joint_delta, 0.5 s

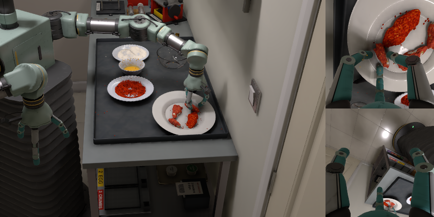R joints 115 61 -93 113 -117 127 68, 417 -321 229, 0 0 -100, -50 86 0, 142, tips 0 -82 147, 71 41 147, -71 41 147. L joints 93 30 -109 42 -104 96 -111, 654 346 50, 0 0 -100, -6 -100 0, 38, tips 0 27 147, 23 -13 147, -23 -13 146. Torso joints 374. Base. Camera 1189 -1067 1108, -35 73 -59, 89 46 3

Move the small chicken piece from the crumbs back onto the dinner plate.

R500501500501500500500500t500499500 L561533489591489538536527t500517500i515492500m486492500 B500500500
